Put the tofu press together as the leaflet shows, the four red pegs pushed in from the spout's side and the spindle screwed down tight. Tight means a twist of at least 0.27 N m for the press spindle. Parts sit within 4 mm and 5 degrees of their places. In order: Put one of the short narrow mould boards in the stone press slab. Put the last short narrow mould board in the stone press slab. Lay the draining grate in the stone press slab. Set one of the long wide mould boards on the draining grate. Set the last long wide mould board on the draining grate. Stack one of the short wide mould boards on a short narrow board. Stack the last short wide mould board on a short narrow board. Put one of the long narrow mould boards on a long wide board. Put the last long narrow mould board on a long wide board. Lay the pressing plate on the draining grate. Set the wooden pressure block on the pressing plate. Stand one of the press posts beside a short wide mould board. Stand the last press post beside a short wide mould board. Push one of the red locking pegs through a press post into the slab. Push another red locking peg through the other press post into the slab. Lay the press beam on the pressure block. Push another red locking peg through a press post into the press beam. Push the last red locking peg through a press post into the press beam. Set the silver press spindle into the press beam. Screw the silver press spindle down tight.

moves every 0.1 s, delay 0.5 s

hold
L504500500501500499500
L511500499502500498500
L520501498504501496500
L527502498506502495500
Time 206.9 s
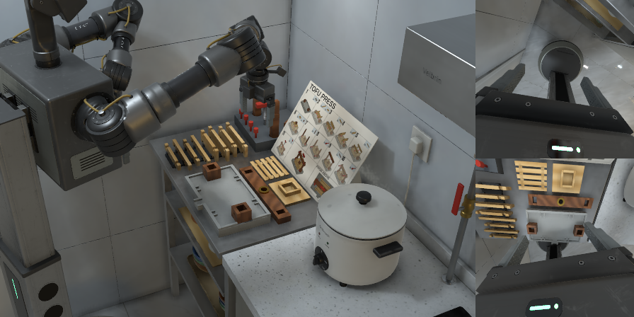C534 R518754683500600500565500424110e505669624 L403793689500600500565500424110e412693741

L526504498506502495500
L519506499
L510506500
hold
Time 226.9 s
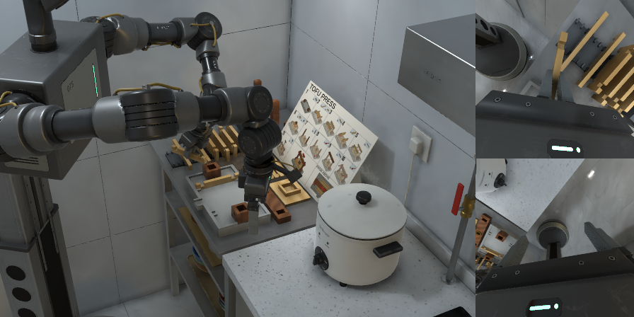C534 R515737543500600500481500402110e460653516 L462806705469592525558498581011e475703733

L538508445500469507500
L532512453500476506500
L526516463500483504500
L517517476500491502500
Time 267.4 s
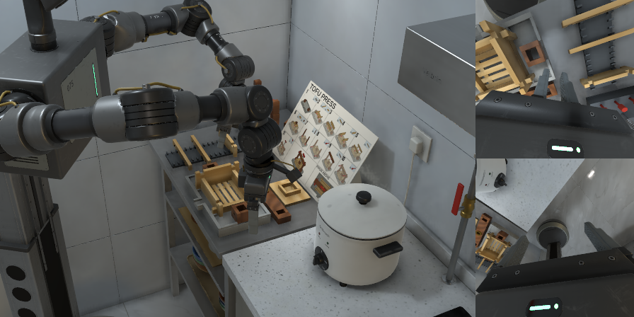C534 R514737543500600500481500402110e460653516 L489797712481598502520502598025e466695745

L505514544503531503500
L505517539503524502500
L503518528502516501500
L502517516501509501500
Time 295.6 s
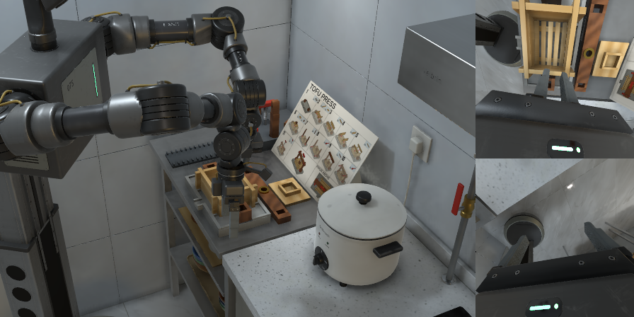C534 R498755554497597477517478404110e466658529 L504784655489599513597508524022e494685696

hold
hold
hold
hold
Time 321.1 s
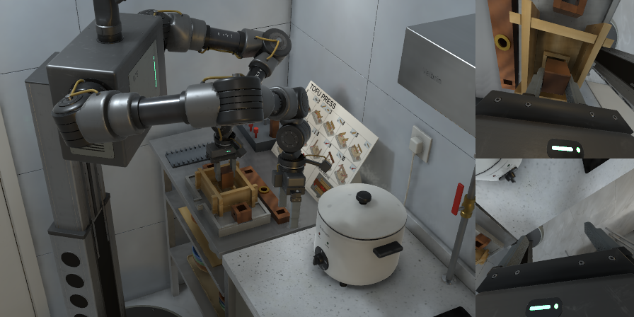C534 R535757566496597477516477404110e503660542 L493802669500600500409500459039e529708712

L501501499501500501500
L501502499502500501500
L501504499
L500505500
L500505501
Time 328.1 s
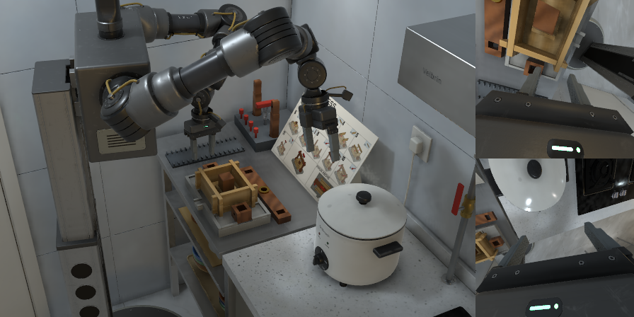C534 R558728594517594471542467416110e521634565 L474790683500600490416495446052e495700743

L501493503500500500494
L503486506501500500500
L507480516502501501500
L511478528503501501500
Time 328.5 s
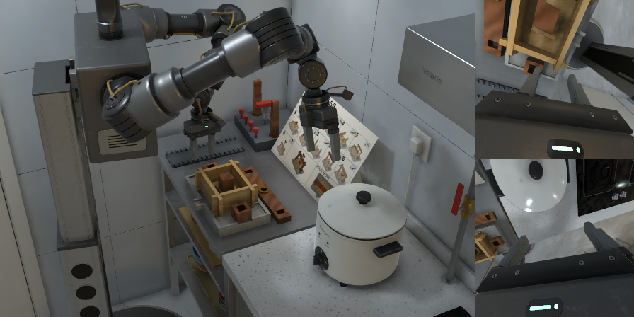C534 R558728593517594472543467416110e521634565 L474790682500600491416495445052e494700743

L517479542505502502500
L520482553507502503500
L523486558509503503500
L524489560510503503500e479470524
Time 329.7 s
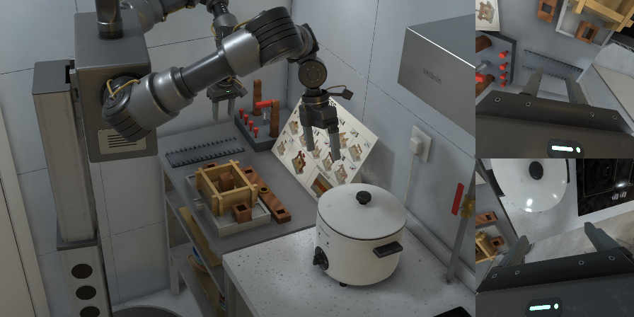C534 R558728593517594472543467416110e521634565 L491774724492599511413498451046e479675765

L525498560510503504500e510501491
L525499560510503504500e513502488
L526500560510503503500e514510488
L524501557509503503500
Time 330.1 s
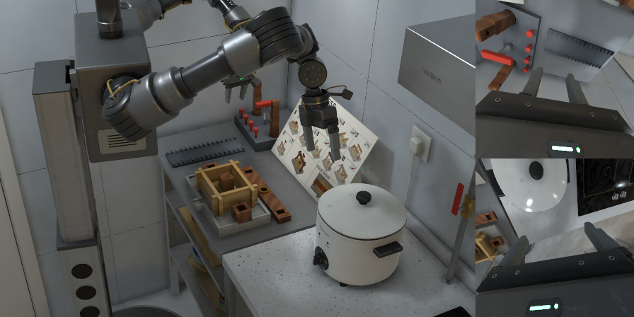C534 R558728594517594472543467416110e521634565 L501773750487596524411500454046e475672768

L521504549507503502500
L518506539505502501500
L512508526
L507509515
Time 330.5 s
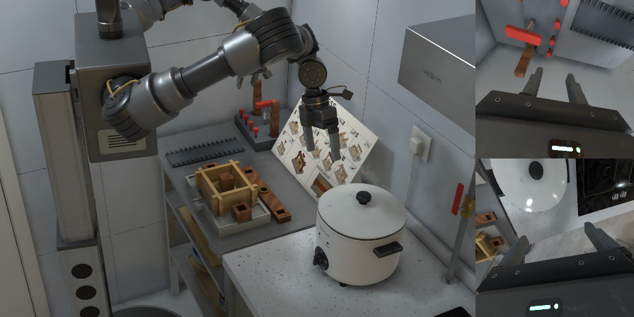C534 R558728593517594472543467416110e521634565 L511772775482591536409499458046e478672765

L504507506
hold
hold
hold
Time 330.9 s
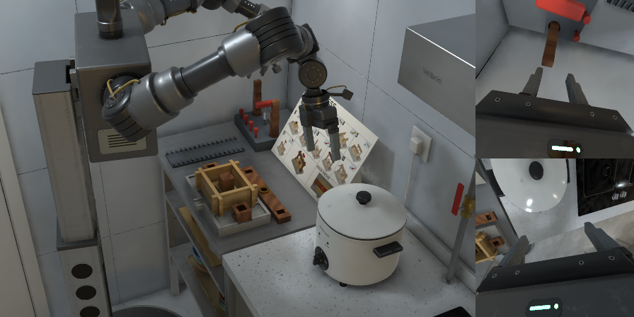C534 R558728594517594472543467416110e521634565 L520773795480587545408499460046e484679760

L500500500
hold
hold
L499508500500502500500
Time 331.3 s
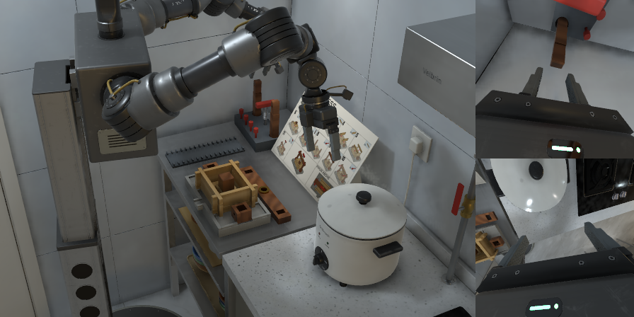C534 R558728593517594472543467416110e521634565 L522775800480587546408500461046e485683758

L499516500500504500500e497513504
L499524500e497522502
L499526501e498527500
L500524500e499524497
L500518500e498520498
L500510499e499511499
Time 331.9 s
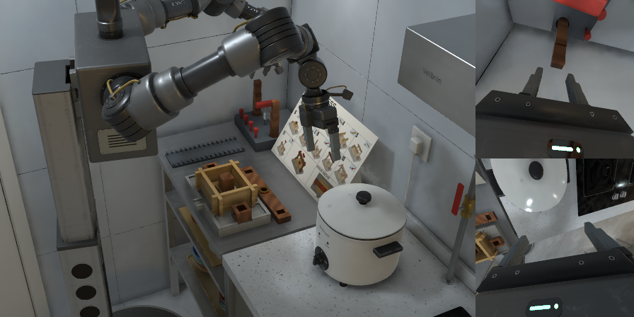C534 R558728593517594472543467416110e521634565 L522776800481587546408500462046e485683758

L499504500
hold
hold
L500500500500500500468
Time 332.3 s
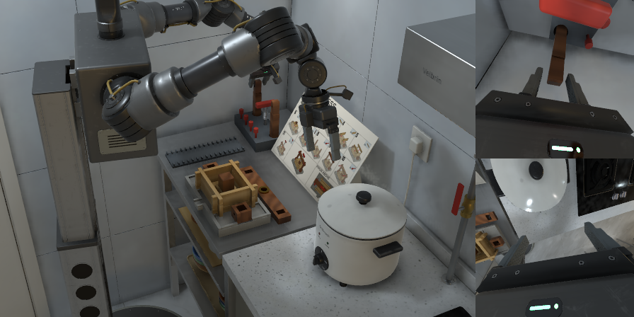C534 R558728594517594472543467416110e521634565 L522786800482587546407500464046e485693758

hold
hold
hold
hold
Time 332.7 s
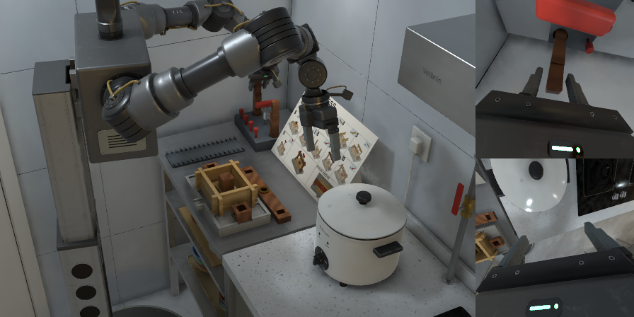C534 R558728593517594472543467416110e521634565 L522789800482587547407500464046e485696758

hold
hold
hold
L500491500
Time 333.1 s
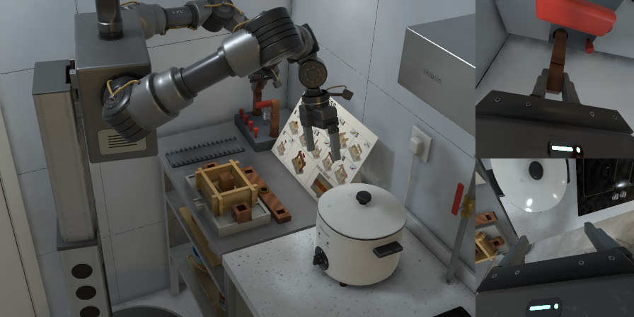C534 R558728593517594472543467416110e521634565 L522789800482587547407500464026e485696758

L500482500
L500473499
L498468498
L494463492
L487462484
L477467469e484460514
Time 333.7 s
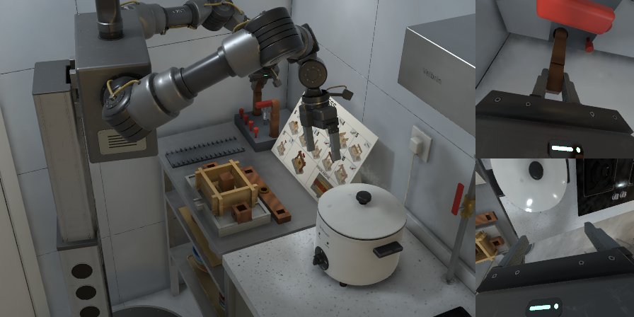C534 R558728593517594472543467416110e521634565 L522787800482587547407500464026e484696758

L467476456500499500500e488455507
L459486448e493462501
L458493446499498501500e498472496
L460497444e506478489
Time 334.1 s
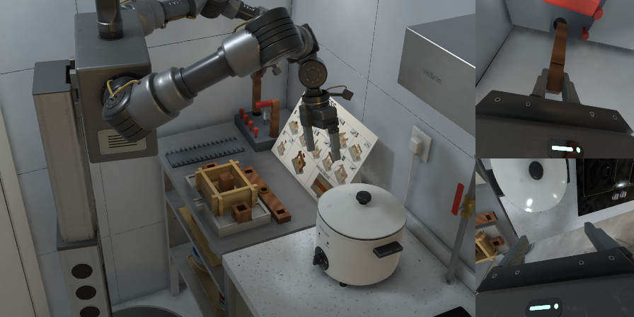C534 R558728593517594472543467416110e521634565 L520774798482587547407500464026e481686763

L463499443499498502500e513484483
L466500441e522485472
L469500438500498501500e527489466
L474499436e530494461
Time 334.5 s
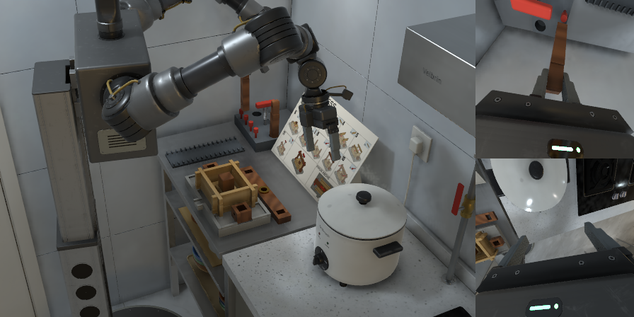C534 R558728593517594472542467416110e521634565 L507765780483587547407501464026e476670766

L478499434e533493450
L484500434499498501500e533494442
L487500433e530499440
L489502432e526505441
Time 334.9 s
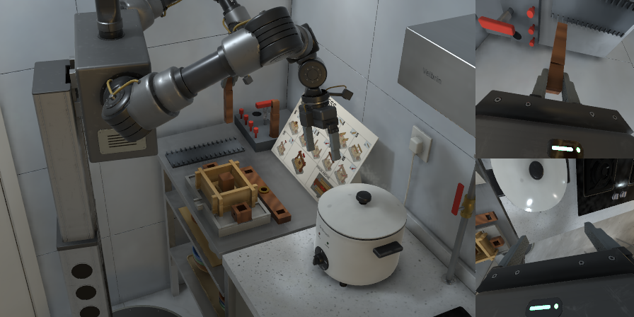C534 R558728594517594472543467416110e521634565 L492765756482587546407501462026e481662760

L490504434500499501500e523510440
L491507443e518512447
L493510452
L495513468
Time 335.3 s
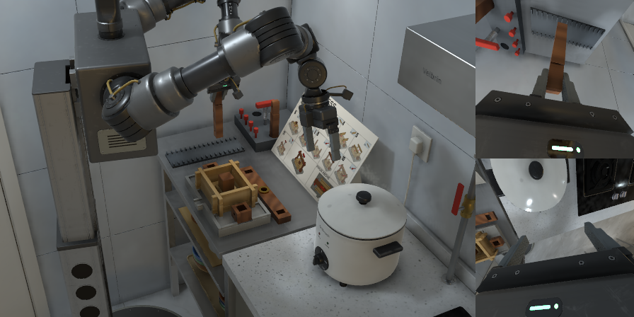C534 R558728593517594472543467416110e521634565 L484764729481587546408501460026e494659740

L498513482
L499509494
hold
hold
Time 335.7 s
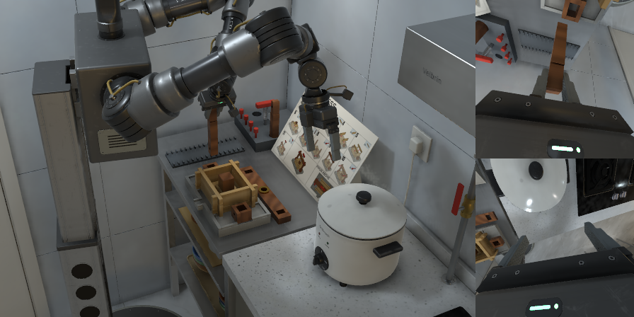C534 R558728593517594472543467416110e521634565 L481766705480586546409500460026e503662716

hold
hold
hold
hold
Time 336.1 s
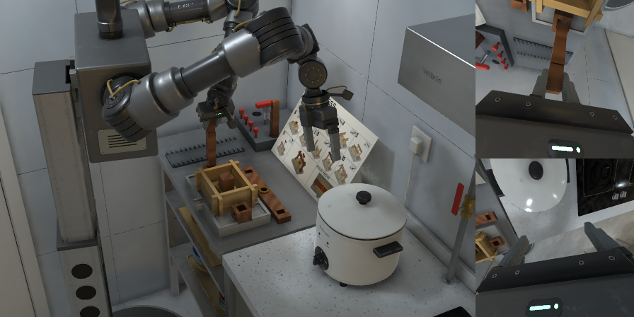C534 R558728593517594472543467416110e522634565 L480770698480586546409500460026e506668707

hold
hold
L501501501500499500500
L501502500
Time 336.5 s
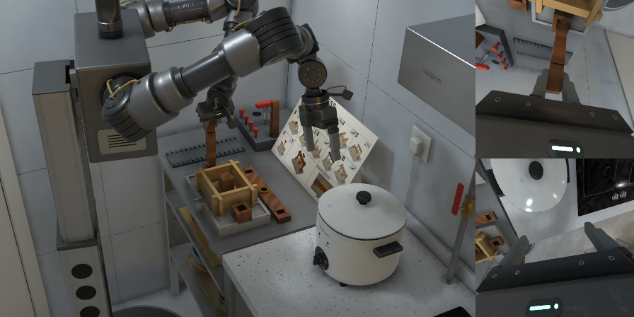C534 R558728593517594472543467416110e521634565 L480770698480586546409500460026e506668707

L500504500
L500505500
L500506500
L500506500
L500506500
L500505500
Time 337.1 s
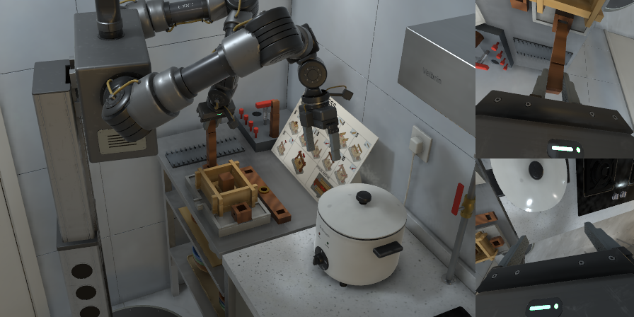C534 R558728593517594472543467416110e521634565 L480771698479586546409500459026e506668708

L500505500
L500505500
L499506500
L499506500
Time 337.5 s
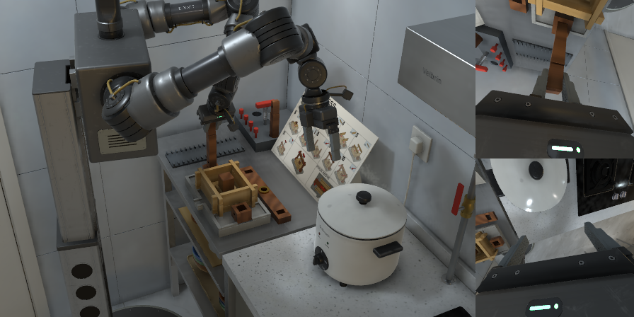C534 R558728593517594472543467416110e521634565 L480773698479586546409500459026e506670707

L500506500
L500505500
L500505500
L500505500
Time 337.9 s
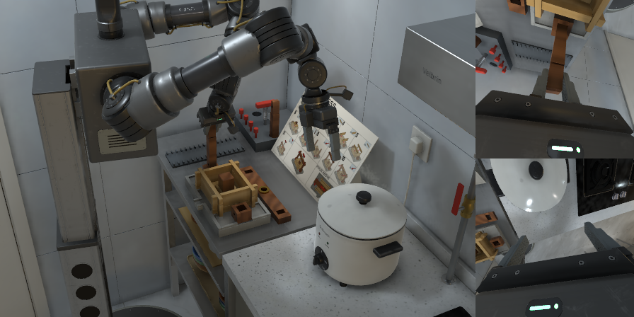C534 R558728593517594472543467416110e521634565 L480775698479586546409500459026e506673707

L500506500
L500506500
L500505500
L500505500
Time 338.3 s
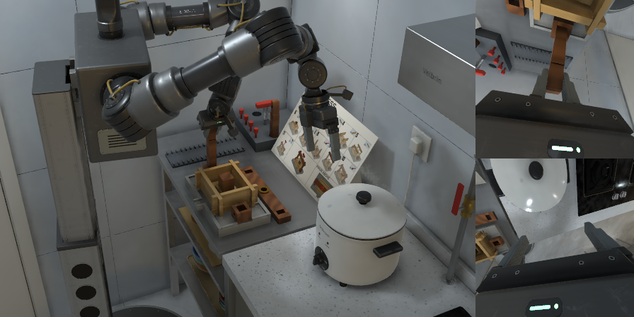C534 R558728593517594472543467416110e521634565 L480778698479586546409500459026e507675707

L500505500
L499504500
L500502500500500499500
L500501500
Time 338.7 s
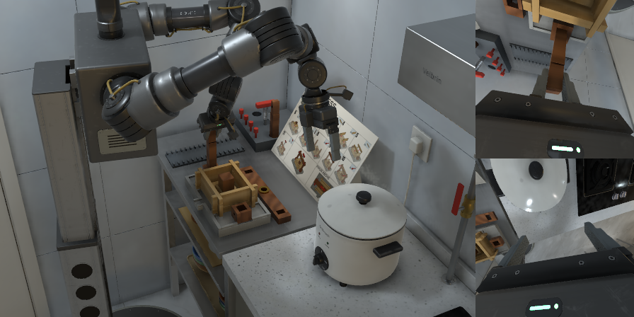C534 R558728593517594472543467416110e521634565 L480780698479586546409500459026e507677707

hold
hold
L500500500500500500514
hold
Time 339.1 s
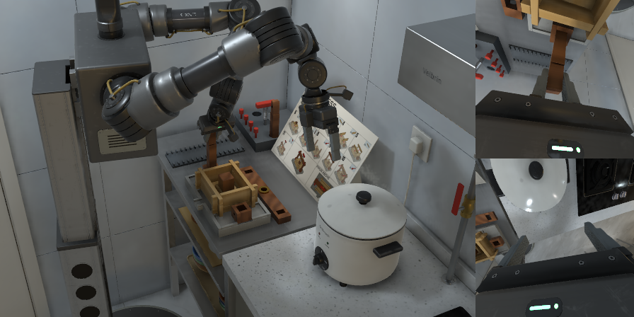C534 R558728593517594472543467416110e521634565 L480782698479586546409500459026e507679707

hold
hold
L499496500
L500488500
L500478501e498478502
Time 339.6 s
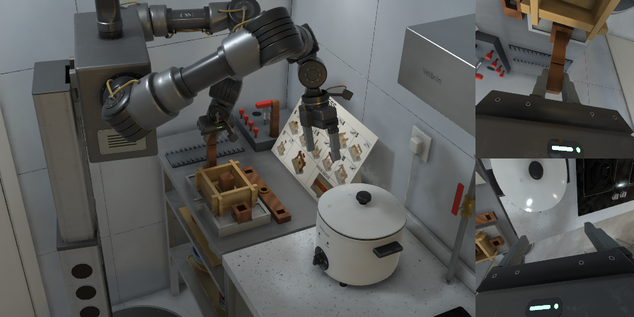C534 R558728593517594472543467416110e521634565 L480783698479587546409500459028e507679707

L501470501e497469505
L505469506499500500500e494468512
L513475515498500499500e492471524
L524484526495500498500e488477539
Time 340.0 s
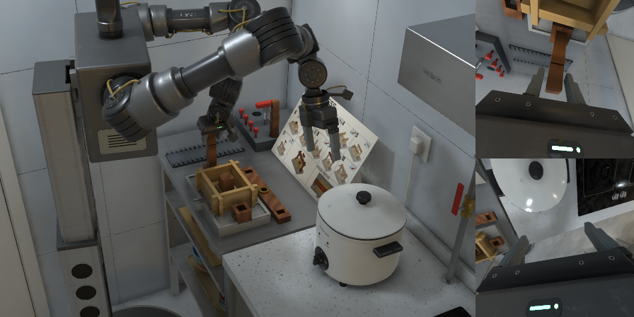C534 R558728593517594472543467416110e521634565 L480782698479587546409500459040e507679707

L534492537492501497500e483481554
L540497544490501497506e477486563
L543500548488502496500e472491564
L544502547488502495500e470499562
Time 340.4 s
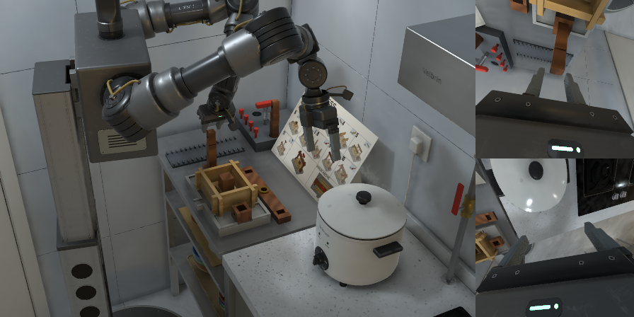C534 R558728593517594472543467416110e521634565 L481771699480587545409500459040e506668709

L544503546488502494500e469509558
L544505545488502494500e469520554
L545506546488501494500e473522543
L544507547489501494500e479525532
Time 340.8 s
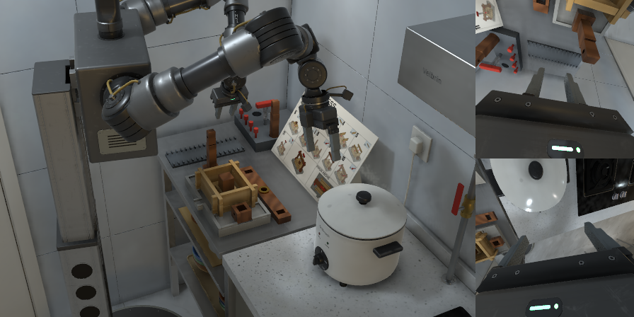C534 R558728593517594472543467416110e521634565 L494767712483592536409499459040e499660729

L544509546489502494500e485523522
L540511541490502495500e493524512
L534512534493501496500e500524504
L525512525e506521497
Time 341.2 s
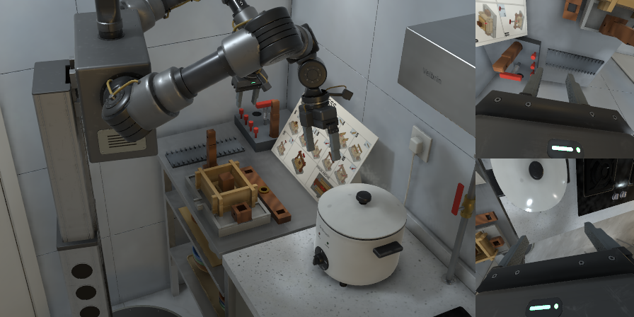C534 R558728593517594472543467416110e521634565 L512768732491598519407499462046e486663754

L516513514499500499500e508515494
L509511506499500499500
hold
hold
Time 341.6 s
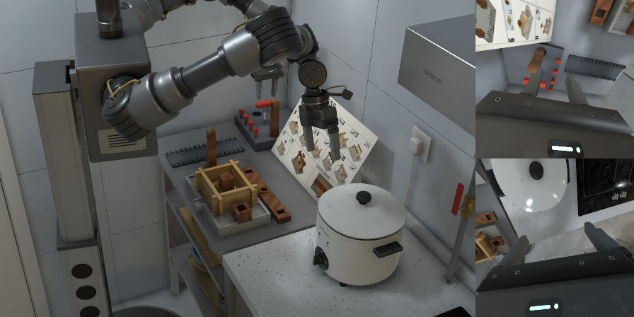C534 R558728594517594472543467416110e521634565 L530772751497600504407499464046e480673763

hold
hold
hold
hold
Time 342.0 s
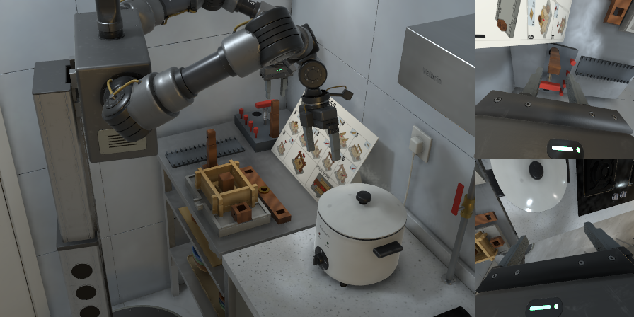C534 R558728593517594472543467416110e521634565 L537776759499600500407499464046e482679762

hold
L500508499
L500517499
L500524500
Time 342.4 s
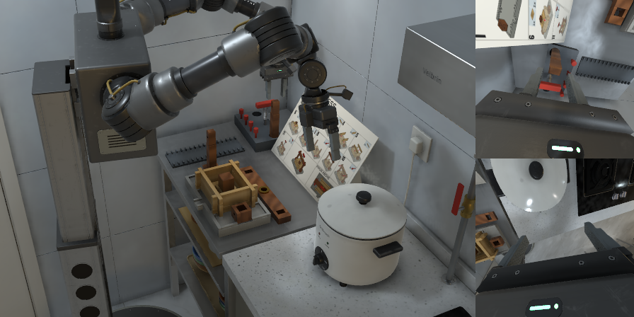C534 R558728593517594472543467416110e521634565 L537777759500600500407500464046e482680762

L500526500
L500523500
L499518500
L500510500
hold
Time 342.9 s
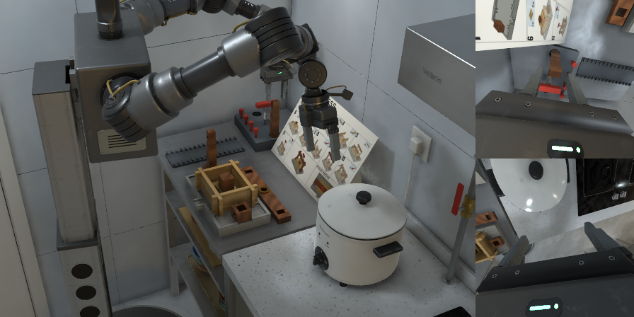C534 R558728593517594472543467416110e521634565 L537780758500600500407500464046e483682761

L500500500
L499500500501500500468
hold
hold
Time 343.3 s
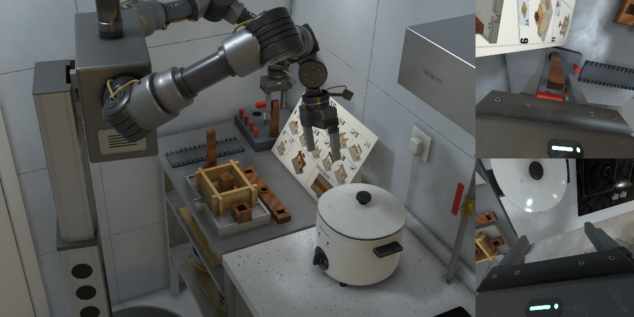C534 R558728593517594472543467416110e521634565 L537789759500600500407500464046e484688759

hold
hold
hold
hold
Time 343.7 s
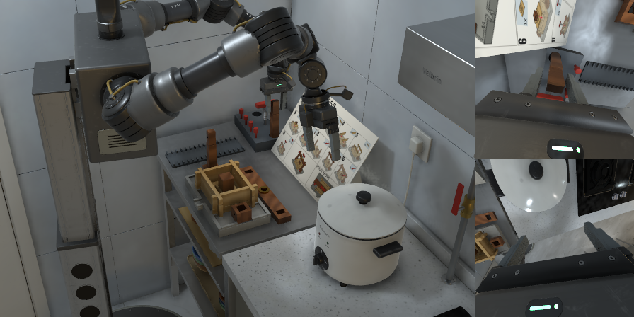C534 R558728593517594472543467416110e521634565 L537791759500600500407500464045e484689759

hold
L500492500
L500484500
L500475500
L499469499
L499463496e495473506
